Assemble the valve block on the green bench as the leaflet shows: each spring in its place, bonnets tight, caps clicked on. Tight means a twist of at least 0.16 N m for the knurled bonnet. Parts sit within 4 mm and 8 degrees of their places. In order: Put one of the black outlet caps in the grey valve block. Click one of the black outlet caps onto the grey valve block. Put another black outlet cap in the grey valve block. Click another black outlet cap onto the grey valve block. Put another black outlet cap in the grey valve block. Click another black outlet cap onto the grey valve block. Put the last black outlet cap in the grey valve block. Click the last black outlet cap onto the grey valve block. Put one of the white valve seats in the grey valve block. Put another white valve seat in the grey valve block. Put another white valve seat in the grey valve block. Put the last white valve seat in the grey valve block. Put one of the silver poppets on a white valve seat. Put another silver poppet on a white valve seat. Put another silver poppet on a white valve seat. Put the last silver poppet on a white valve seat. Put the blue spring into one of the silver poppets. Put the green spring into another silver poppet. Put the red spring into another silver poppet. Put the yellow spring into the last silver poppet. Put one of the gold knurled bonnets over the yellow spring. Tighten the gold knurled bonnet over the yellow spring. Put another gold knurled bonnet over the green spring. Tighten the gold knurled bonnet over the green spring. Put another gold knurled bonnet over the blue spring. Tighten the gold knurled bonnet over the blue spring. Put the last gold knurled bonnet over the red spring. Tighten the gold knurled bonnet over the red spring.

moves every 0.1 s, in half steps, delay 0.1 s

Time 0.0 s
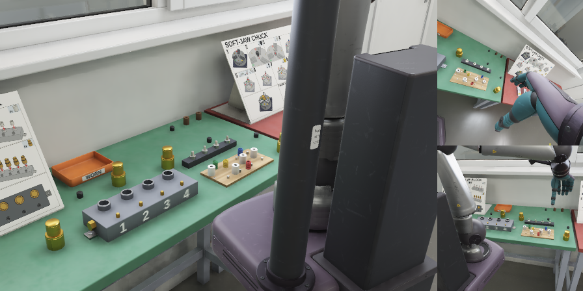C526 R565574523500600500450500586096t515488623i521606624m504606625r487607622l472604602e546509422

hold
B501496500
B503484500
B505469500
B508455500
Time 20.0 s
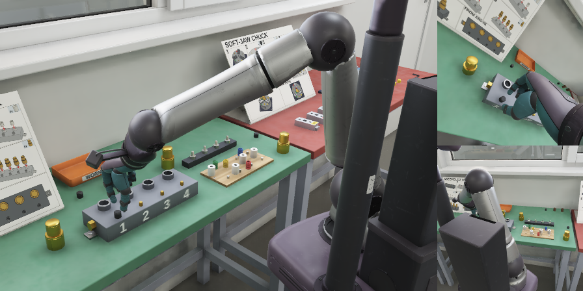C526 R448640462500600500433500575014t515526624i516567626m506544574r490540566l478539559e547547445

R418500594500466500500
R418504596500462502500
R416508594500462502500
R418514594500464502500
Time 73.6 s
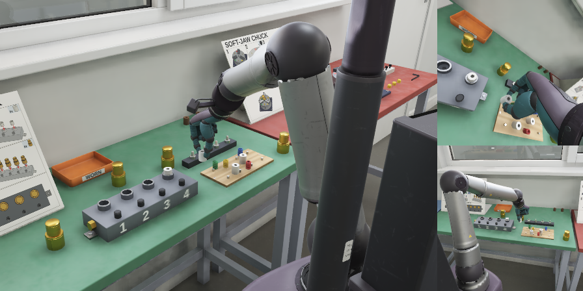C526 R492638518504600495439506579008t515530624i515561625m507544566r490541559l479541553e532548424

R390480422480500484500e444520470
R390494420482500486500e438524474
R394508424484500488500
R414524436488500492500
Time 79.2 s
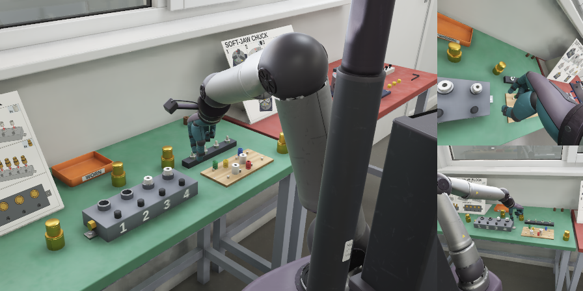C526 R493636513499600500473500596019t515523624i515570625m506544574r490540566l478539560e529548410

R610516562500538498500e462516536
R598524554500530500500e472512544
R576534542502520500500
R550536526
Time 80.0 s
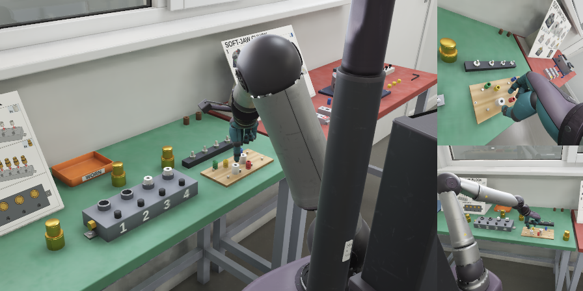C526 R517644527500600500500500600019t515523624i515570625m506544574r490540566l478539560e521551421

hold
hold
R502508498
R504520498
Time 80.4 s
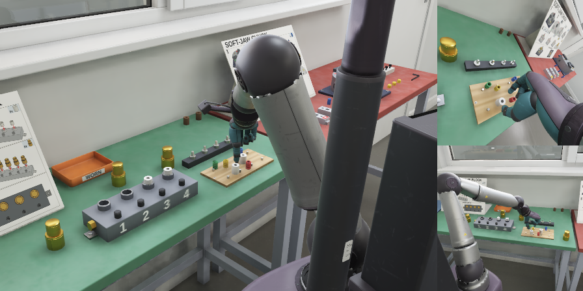C526 R517644527500600500500500600019t515523624i515570625m506544574r490540566l478539560e521552421

R504532498
R502538500
R502534500
R502528500
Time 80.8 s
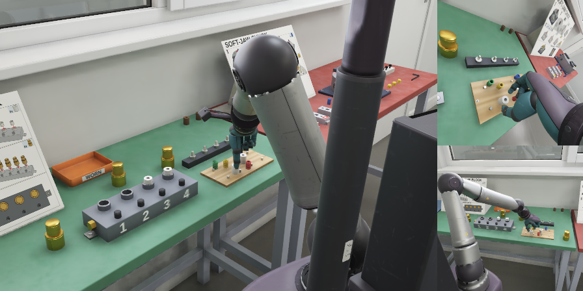C526 R517650527500600500500500600019t515523624i515570625m506544574r490540566l478539560e521552423

R502516498
hold
hold
hold
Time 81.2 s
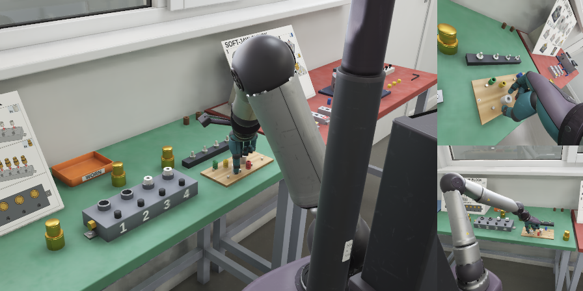C526 R517653527500600500500500600019t515523624i515570625m506544574r490540566l478539560e520553425

Rt500504500i500495500
hold
Rt500504500i500494500
Rt500503500i500494500
Rt500503500i500494500
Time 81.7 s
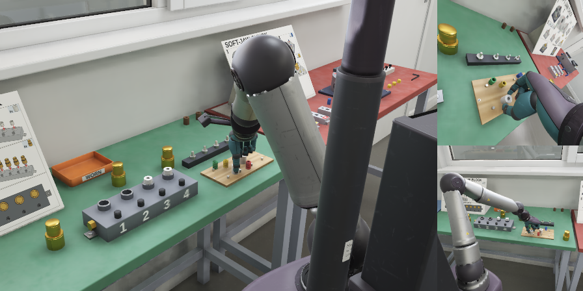C526 R517653527500600500500500600012t515527624i515565626m506544574r490540566l478539560e520553425

Rt500503500i501494500
Rt500501500i500497499
Rt501505499i501494498m500500498r500500499l501500499
Rt501507498i501493497m500500497r500500497l501500497
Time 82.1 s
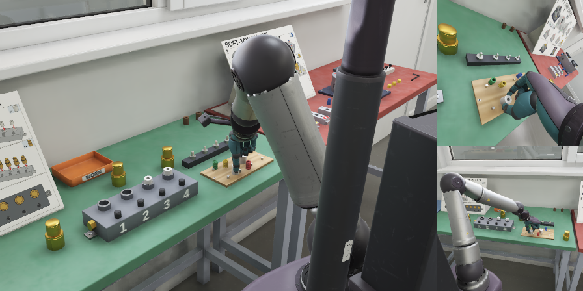C526 R517653527500600500500500600010t515528624i515561626m506544574r490540566l478539560e520553425

R502494500t501509498i501492498m500500497
R502486500i501493498m500500497r500500497l500500497
R500464498m500500497r500500497
R494446492t500507498m500500497l500500498
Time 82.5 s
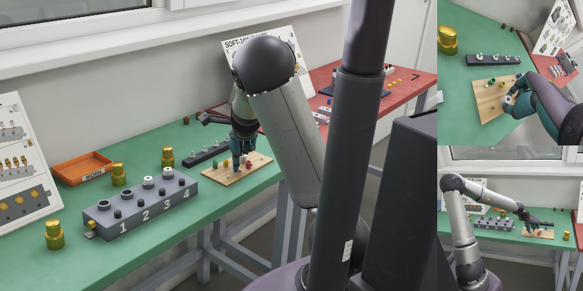C526 R517652527500600500500500600008t515529624i515561626m507544571r491540562l479539556e520553425

R470432478498496500500m500500497r499500497l500501498
R442430462494492500500
R418440448490488500500m500500497r500501498l500501498
R404452438488486500500
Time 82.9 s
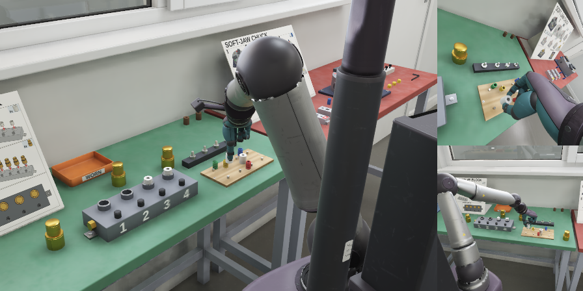C526 R510641523500600498497502600009t515529624i515560625m507544567r490540559l478540554e521551417

R398466434486482498500e492506454
R394472432486480498500m500500499r499501499
R394480432484480498500
R392486432482480498500
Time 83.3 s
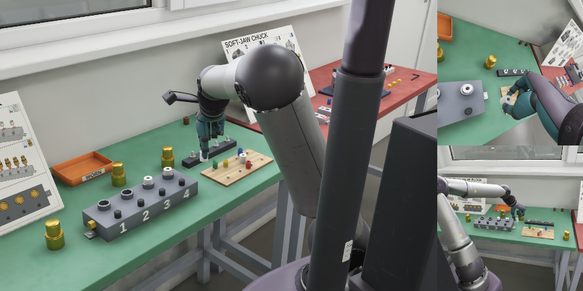C526 R493635511502600491487509599009t515529624i515560625m507544565r490542558l478541553e521552409

R392490432482478498500
R392494432484478498500
R392498430486480498500e472516490
R392502430486482498500e464522488
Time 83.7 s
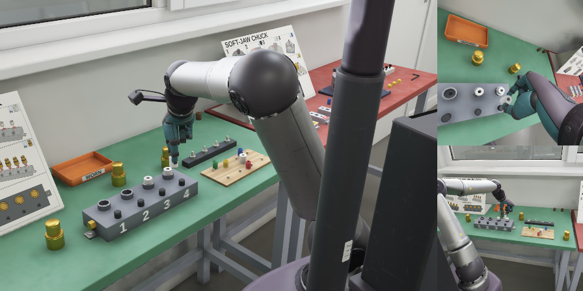C526 R474633499505598481475519595009t515529624i515560625m507544565r490542558l478541553e518554406

R392508430486484498500
R398514432488486498500
R418524444492490498500
R440530460
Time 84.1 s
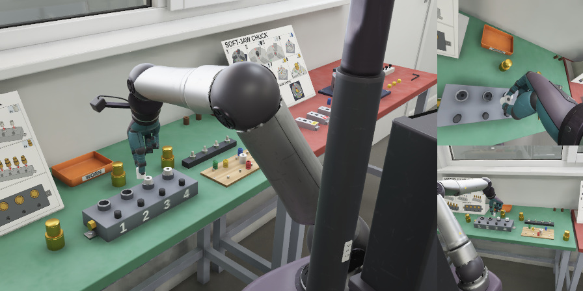C526 R456635487509596475467527591009t515529624i515560625m507544565r490542558l478541553e512558404

R468526478
R486516490
R498508496
hold
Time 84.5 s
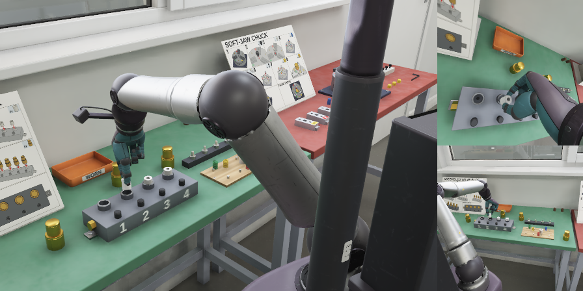C526 R450639483510596474466528590009t515529624i515560625m507544565r490542558l478541553e508560403

R502502500500498500500
hold
hold
hold
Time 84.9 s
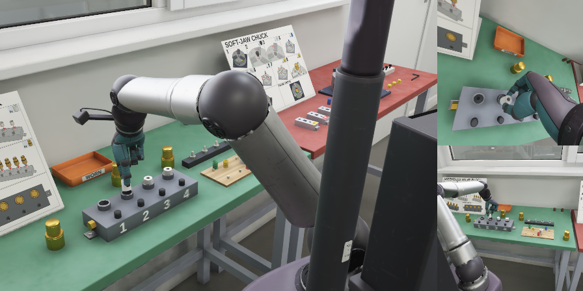C526 R449640483510596474465528590009t515529624i515560625m507544565r490542558l478541553e508561403

R504502500500500502500
R504504502498502502500
R504506502t501508498
R502506502
R502506502
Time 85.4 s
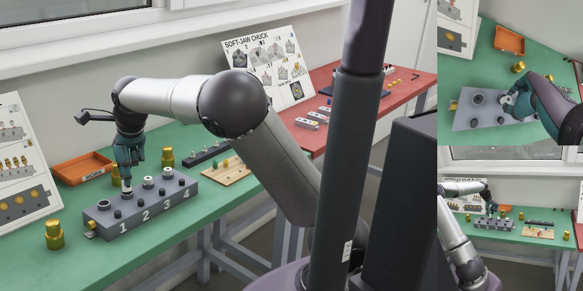C526 R450641483509596473466528590009t515529624i515560625m507544565r490542558l478541553e508561404

R502504504
R500502504
R500502504502500502500
R502502498510500504500
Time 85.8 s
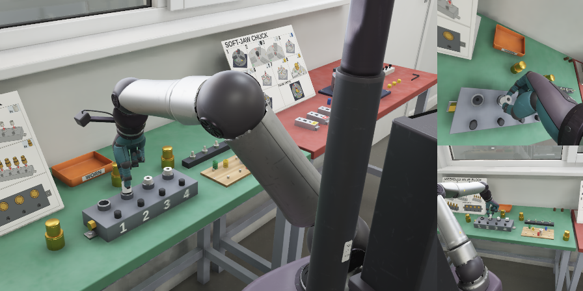C526 R449642484509596473466528590009t515529624i515560625m507544565r490542558l478541553e507561404

R506500494520500508500
R506500488528500510500e518498446
R506500488530498512500e518500440
R506502486530498512500
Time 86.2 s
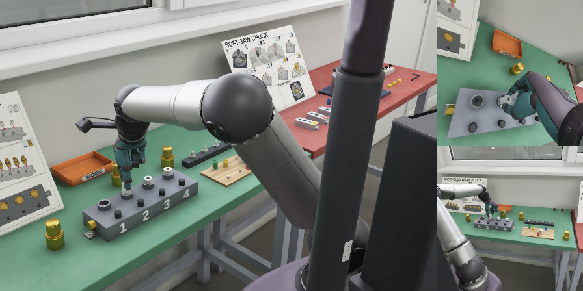C526 R450642483505599484465516592008t515529624i515560625m507544565r490542558l478541553e509560400

R506506488528500510500
R506510492520500508500
R504512496
hold
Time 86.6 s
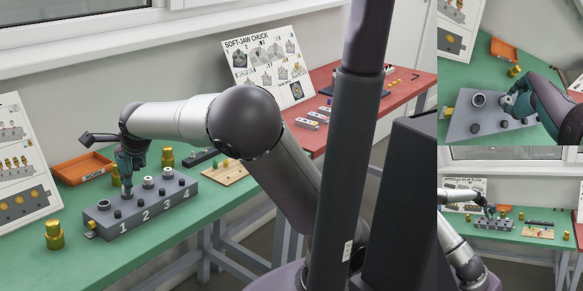C526 R450644482499600499464501593008t515529624i515560625m507544565r490542558l478541553e511561390

hold
hold
hold
Rt500504499i500496499
Rt500501500i500499500
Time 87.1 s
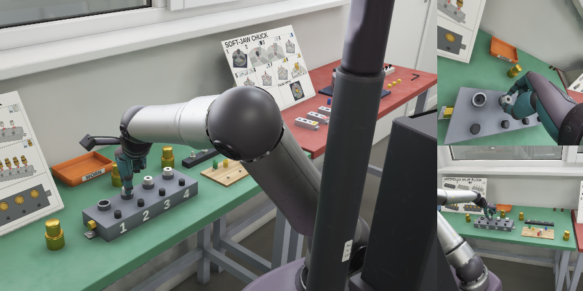C526 R450644482499600500464500593009t515529624i515560625m507544565r490542558l478541553e511562390

Rt500498500i500502500
Rt500496500i500504500
Rt500493500i500509500m500500502r500500502l500500502
Rt500495500m500501504r501498503l500499504
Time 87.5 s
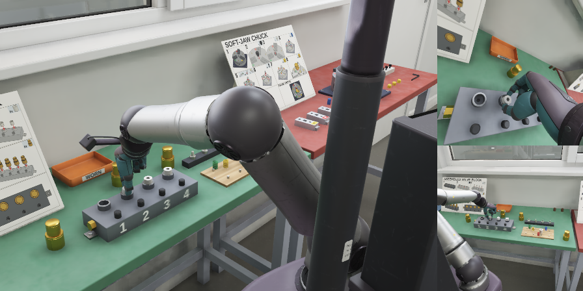C526 R450644482499600500464500593013t515526624i515564626m507544565r490542558l478541553e511562390

Rt500499500i500504499m500500504r501497504
Rm499500505r500498503l500500503
R504490500m499499505l500500502
R506474502m500500502r500500502
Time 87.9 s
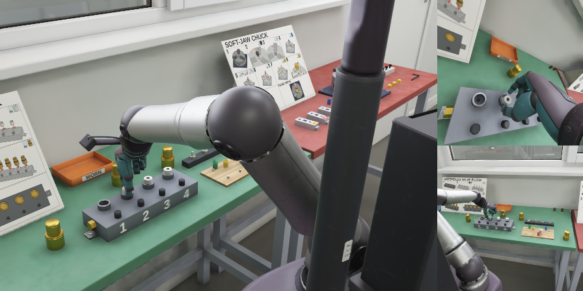C526 R450644482499600500464500593019t515523624i516570625m506544571r490539562l478540557e511562390

R520464514500498500500m500500502r500500502l501500501
R544462534500494500500m500500502l501500501
R572470558500486500500r500501501
R592476574500478500500r500501501l500499501
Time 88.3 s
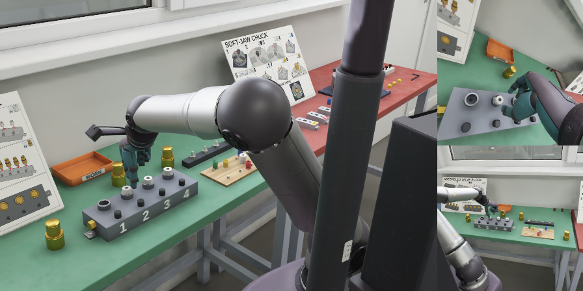C526 R454639486499600500462500592019t515523624i516570625m506544574r490539564l479540558e514559392

R602484580500470500500r500501501
R606490582500464500500r500501501
R606492582500460500500e586462598
R602492580500458500500r500500501e566478584
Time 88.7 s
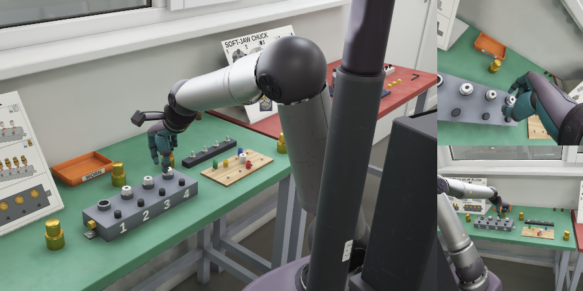C526 R471637499500600499446501584019t515523624i516570625m506544574r490540565l478539559e528549407

R598494576502456500500e544490572
R598496576502456500500e522496568
R600498580502454500500e504504570
R604500582502454500500e488512578
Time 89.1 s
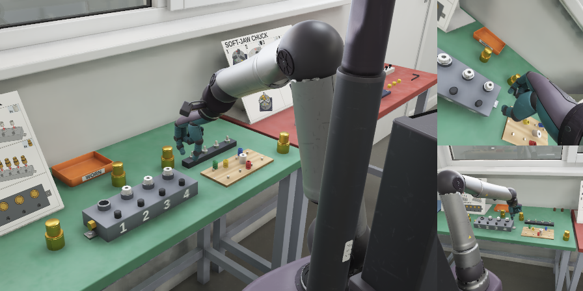C526 R487636513500600499426501568019t515523624i516570625m506544574r490540566l478539559e537546421

R606504584502454502500e480520588
R608506584500458502500
R606512584500460502500
R606516582500464500500
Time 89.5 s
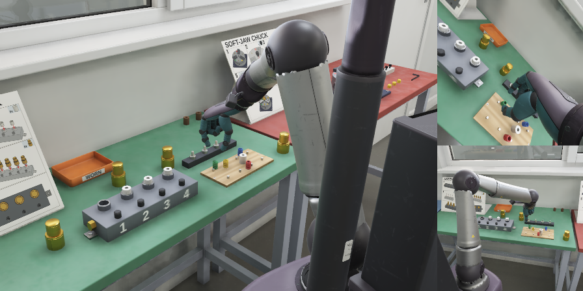C526 R505637527500600499411500546019t515523624i516570625m506544574r490540566l478539559e534549435

R598524576502472500500
R582530560502482500500
R558534542500490500500
R532526522
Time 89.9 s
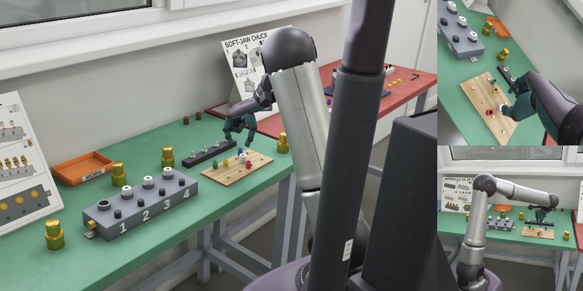C526 R520641540500600500405500532019t515523624i516570625m506544574r490540566l478539559e534555453

R512516508
hold
R500504498
hold
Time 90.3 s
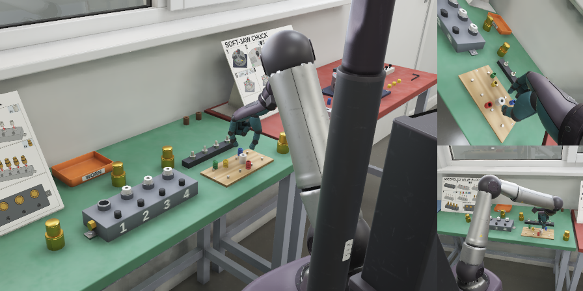C526 R523644542500600500405500531019t515523624i516570625m506544574r490540566l478539559e534558458

hold
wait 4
R500498498
Re492502500
hold
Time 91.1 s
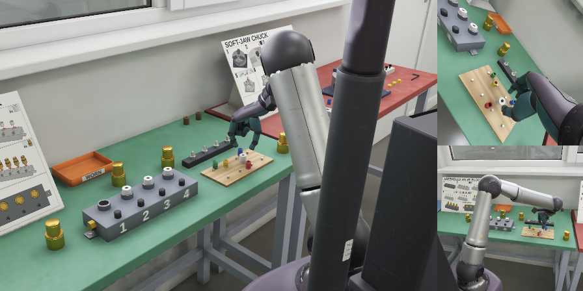C526 R523644542500600500405500531019t515523624i516570625m506544574r490540566l478539559e534558458

hold
hold
R502508498
R502518498
